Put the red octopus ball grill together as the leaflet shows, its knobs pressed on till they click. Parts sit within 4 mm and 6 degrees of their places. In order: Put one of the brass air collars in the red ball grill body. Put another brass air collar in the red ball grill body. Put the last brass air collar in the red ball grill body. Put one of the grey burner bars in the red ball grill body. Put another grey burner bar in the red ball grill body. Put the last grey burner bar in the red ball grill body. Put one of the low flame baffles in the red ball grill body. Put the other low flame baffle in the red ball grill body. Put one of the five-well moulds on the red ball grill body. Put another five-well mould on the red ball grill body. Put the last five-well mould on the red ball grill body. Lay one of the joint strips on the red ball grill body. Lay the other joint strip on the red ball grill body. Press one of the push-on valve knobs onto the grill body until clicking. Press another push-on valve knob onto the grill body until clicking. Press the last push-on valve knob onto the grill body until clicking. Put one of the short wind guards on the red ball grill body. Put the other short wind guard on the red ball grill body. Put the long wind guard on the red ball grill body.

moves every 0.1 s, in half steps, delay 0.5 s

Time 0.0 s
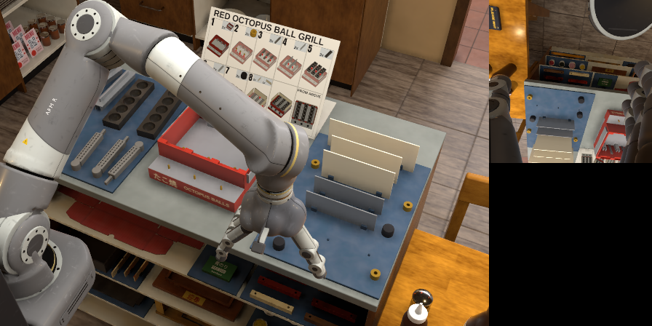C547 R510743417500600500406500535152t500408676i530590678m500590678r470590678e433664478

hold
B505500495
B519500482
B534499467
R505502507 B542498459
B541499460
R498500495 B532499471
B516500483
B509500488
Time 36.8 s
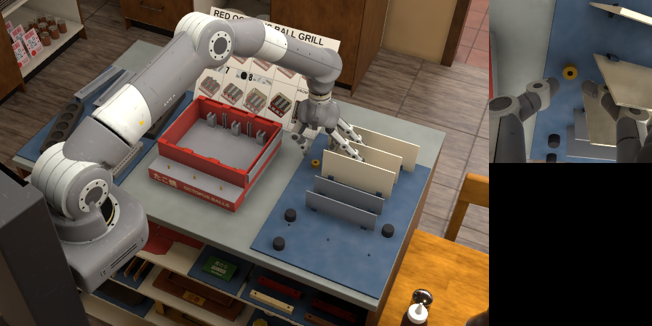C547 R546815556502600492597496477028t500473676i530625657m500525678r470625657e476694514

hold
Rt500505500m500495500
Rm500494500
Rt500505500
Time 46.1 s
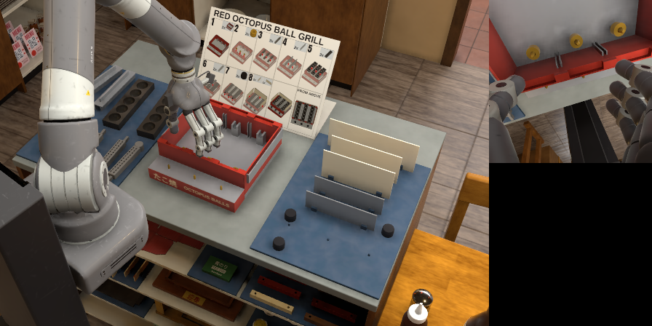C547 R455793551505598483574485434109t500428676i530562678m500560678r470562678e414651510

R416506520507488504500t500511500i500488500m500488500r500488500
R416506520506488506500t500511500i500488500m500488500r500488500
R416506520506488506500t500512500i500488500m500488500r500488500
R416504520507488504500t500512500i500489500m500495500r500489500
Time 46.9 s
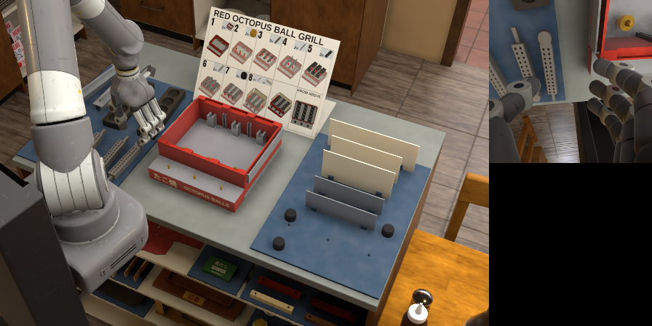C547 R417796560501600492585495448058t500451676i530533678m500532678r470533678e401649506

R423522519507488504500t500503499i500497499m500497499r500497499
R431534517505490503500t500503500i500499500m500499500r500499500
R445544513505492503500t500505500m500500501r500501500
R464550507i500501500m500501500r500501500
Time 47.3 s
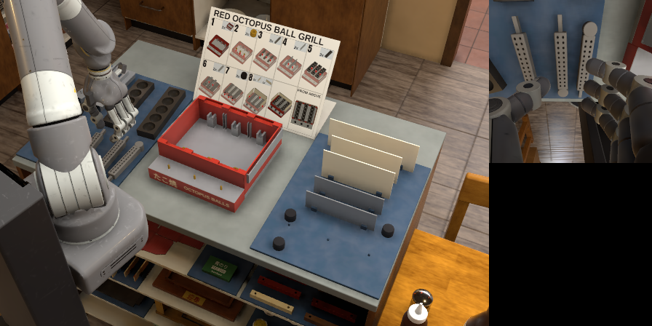C547 R400797564500600496589498455042t500462676i530527678m500527678r470527678e395650506

R483548502502498501500t500502500i500499500m500499500r500499500
R495530502502498501500t500506498i500497499m500497499r500497499
Rt500502500i500501500m500501500r500501500
Rt500501500m500501500r500501500
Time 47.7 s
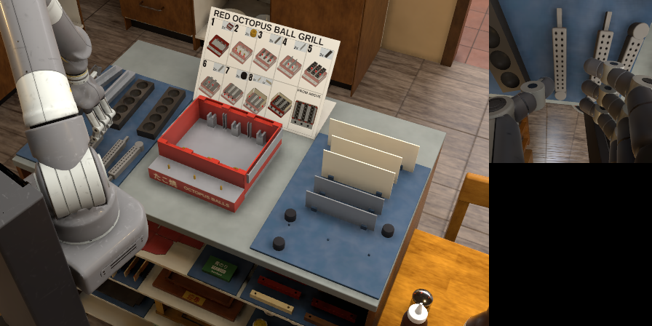C547 R383804568498600500593502463035t500467676i530525678m500525678r470525678e388655508

hold
R500502500
R502516501
R504530500
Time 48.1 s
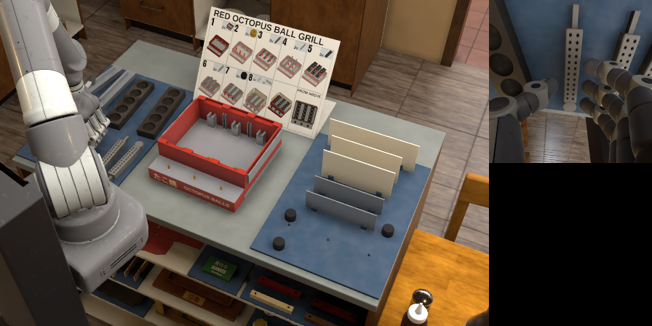C547 R380812569497600501594503465029t500473675i530524678m500524678r470524677e385661513

R503534499
R500532500
R500526500
R501518498
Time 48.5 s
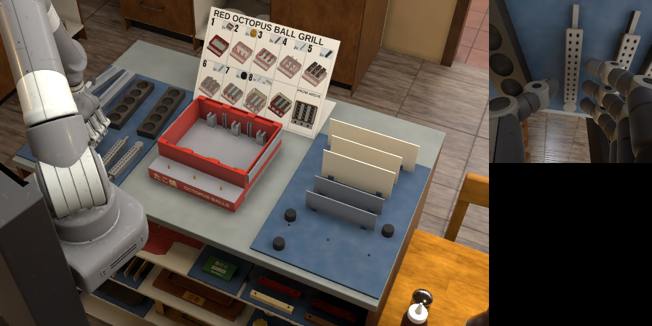C547 R380813569497600501594503465030t500472675i530526678m500526678r470525678e385661513

R500508500
hold
hold
Rt500503500i500496500m500496500r500497500
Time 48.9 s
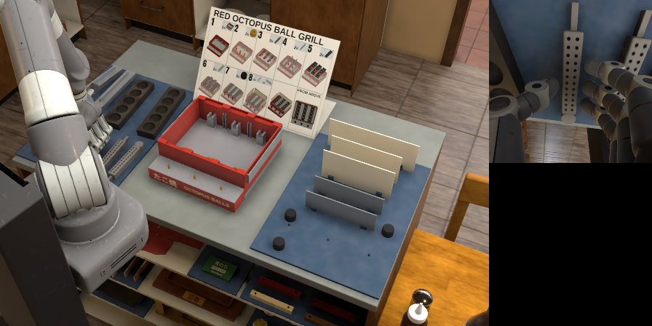C547 R380820569497600501594503465030t500472675i530526678m500526678r470525678e385666517

Rt500504500m500495500r500496500
Ri500495500
Rt500504500i500495500m500496500r500496500
Rt500504500m500497500r500496500
Rt500504498i500498499m500497499r500498499
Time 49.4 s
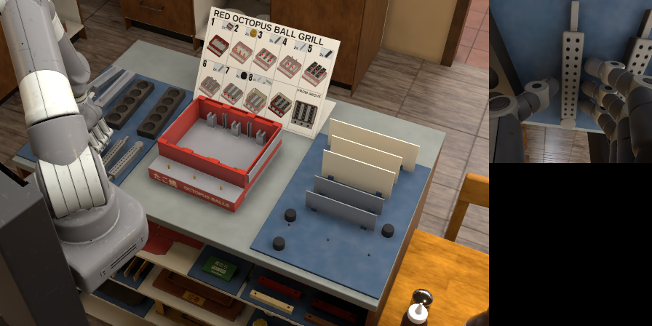C547 R380822569497600501594503465030t500472675i530526678m500526678r470525678e385667519

Rt500515494i500493497m500492497r500494497
Rt500524489i500488495m500487495r500489496
Rt500522490i500489496
Rt500522491i500488496r500488497
Rm500487495r500488496
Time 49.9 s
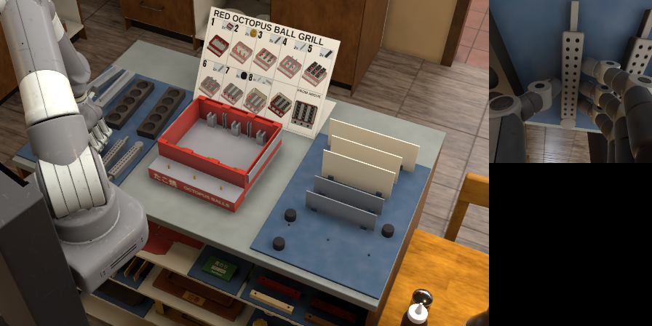C547 R380822569497600501594503465021t500476676i530521678m500521678r470521678e385667518

hold
Rt500521491
R502494501
R504468500
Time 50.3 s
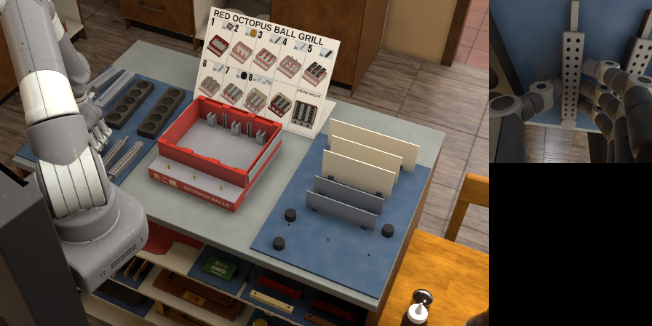C547 R380822569497600501594503465018t500479674i530520677m500520678r470520677e385667519

R513440501500502500500
R537426502t500520492r500489496
R565430502500504500500
R592446507
R612462509501504503500e575474496
R620468509501506503500e579480498
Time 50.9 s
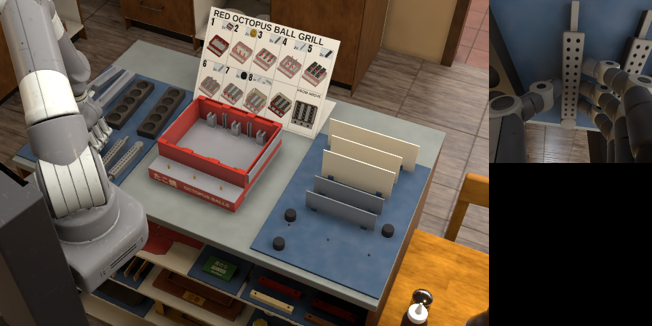C547 R380819569497600501594503465018t500479674i530520677m500520678r470520677e385665517

R623468509499506502500e568486497
R620468507500506500500e564490496
R619470509502506501500e562492495
R620472509501506503500e560498499
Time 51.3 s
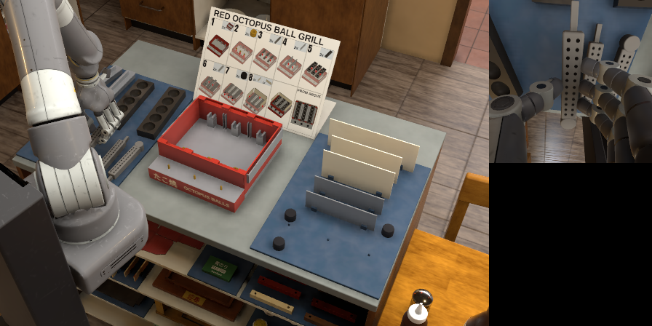C547 R397804570497600502593504463018t500478675i530520677m500520678r470520677e398654511

R620478509500506500500i500489496m500488496e559504501
R608492507500504500500e555512508
R593508506500504500500
R571526505500504500500
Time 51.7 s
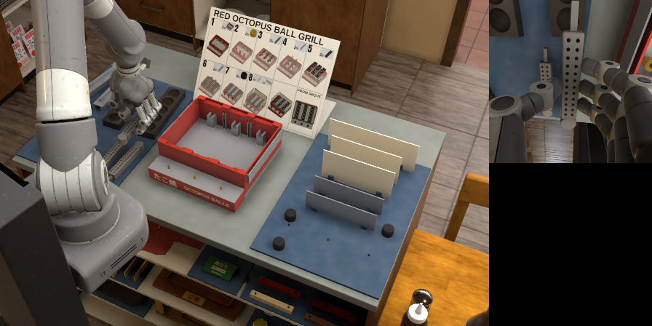C547 R424797572496600502591505458018t500478675i530520677m500520678r470520677e413651510

R551540503
R527548501
R511546501
R502528501
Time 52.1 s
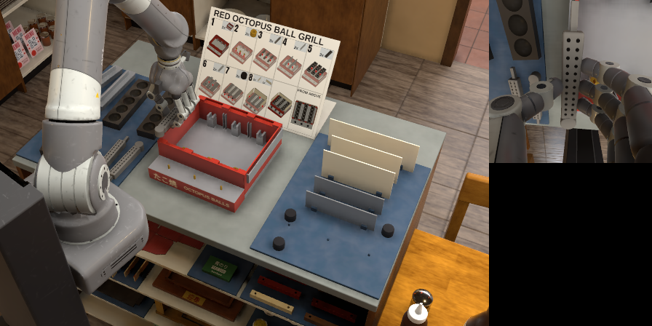C547 R449794574494600503589506455018t500478675i530520677m500520678r470520677e426654512

hold
hold
hold
R501504503499502497500
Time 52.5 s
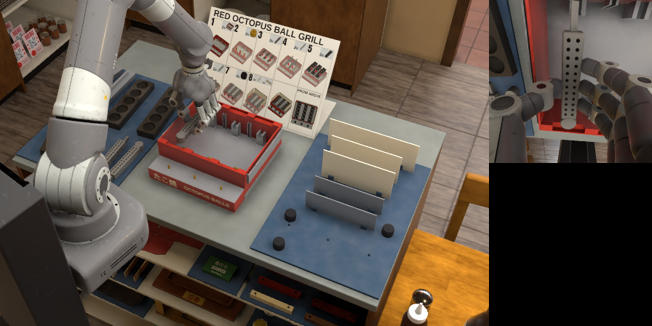C547 R459802575494600502589506454018t500478675i530520677m500520678r470520677e431659516

R502510505498502495500
R501512503
R501514498500500500500
R502514496502500505500
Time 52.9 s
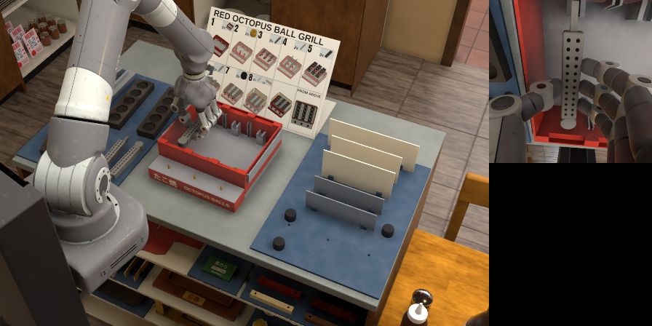C547 R459806575494600503589506454018t500478675i530520677m500520678r470520677e432662518

R503510499505500507500
R503504499
hold
hold
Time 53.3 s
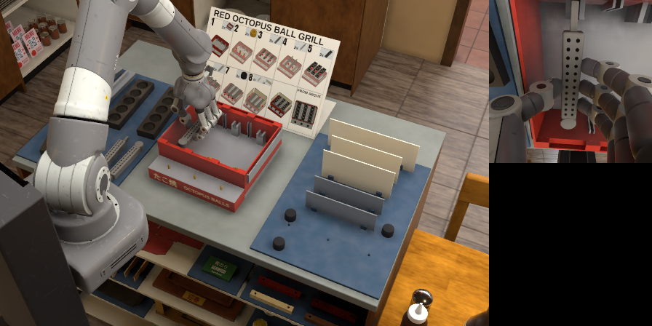C547 R459808576497600502588504453018t500478675i530520677m500520678r470520677e430663520

hold
R500500500t500515495i500492497m500490497r500492497
R500500500499500502500t500505498i500497499m500497499r500497499
Rt500499500i500501500m500501500r500501500
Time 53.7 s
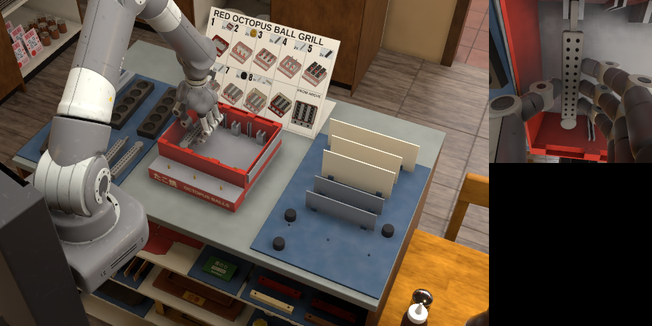C547 R460811576493600504588508453018t500478675i530520677m500520678r470520677e434664520

Rt500498500i500502500m500502500r500502500
Ri500502500m500502500r500502500
hold
hold
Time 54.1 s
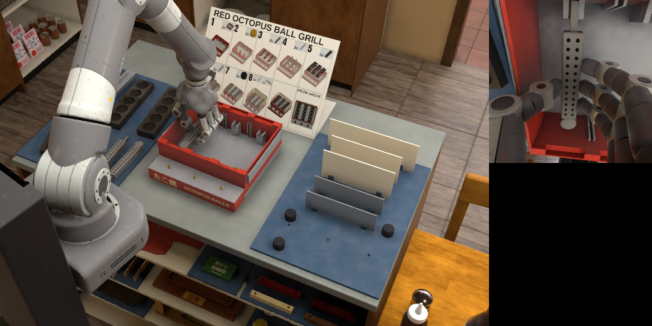C547 R460811576493600504588508453019t500478675i530520677m500520678r470520677e435665520

hold
Rt500500499
hold
hold
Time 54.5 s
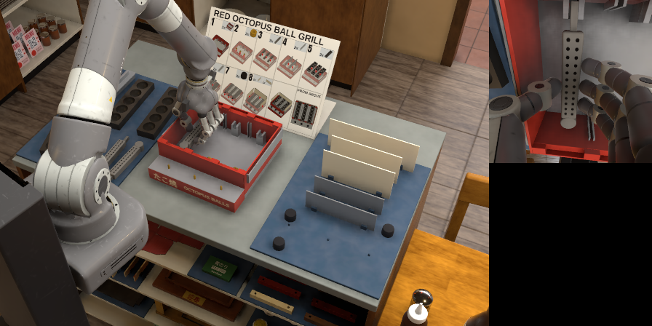C547 R460811576492600504588508453023t500476675i530522678m500522678r470522678e435665520

R496468500
R488436498499500497500
R466424495498498495500t500500501i500501500m500501500r500501500
R439434494497498494500t500499501m500502500
R410462494495498493500t500498501i500501500r500501500
R389490489494496490500t500498501i500501500r500501500
R381512489494496490500
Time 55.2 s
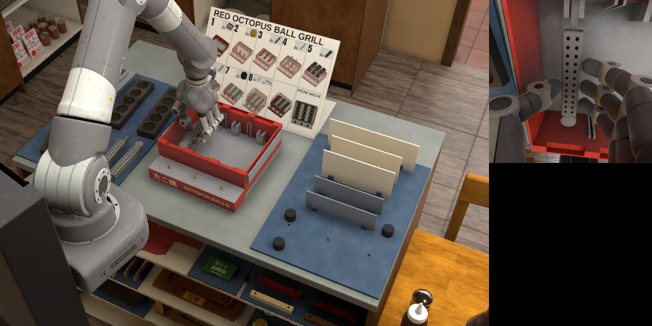C547 R459806576493600504588508453024t500476674i530523678m500523678r470523678e432660517

R381526489494496490500
R385536489492496489500
R388538491494496490500
R402538491496496491500
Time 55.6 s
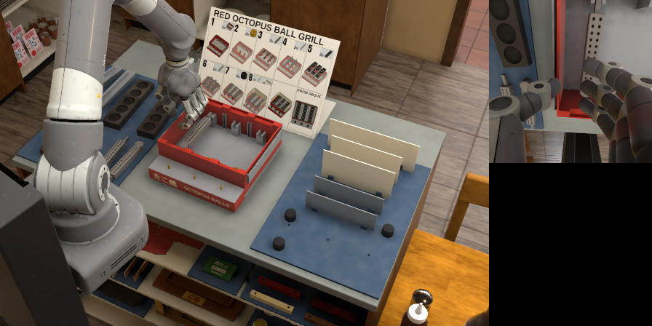C547 R447795574497600502589504454026t500475675i530523678m500524678r470524678e421653512

R422538491498496492500
R444538494498498495500
R463538496
R483524498498500499500
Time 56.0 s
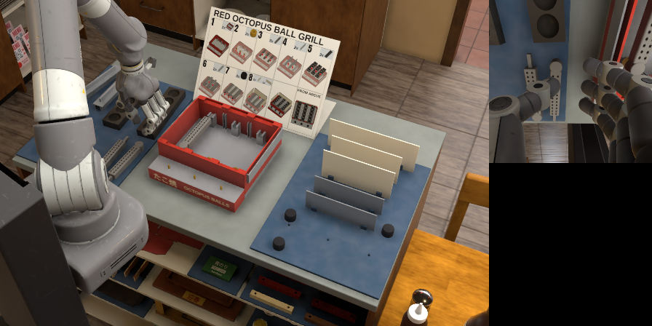C547 R421800572505600498590495457027t500474676i530524678m500525678r470524678e402655512

R496506500
hold
hold
R501516498
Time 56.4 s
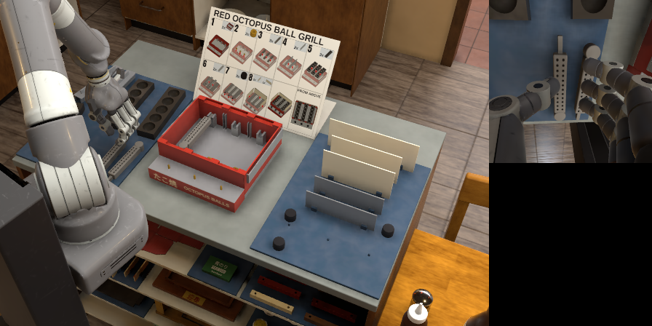C547 R402810570512599495590487459028t500474676i530524678m500525678r470524678e385663515

R501532498
R501538498
R501534498
R502524501502500501500
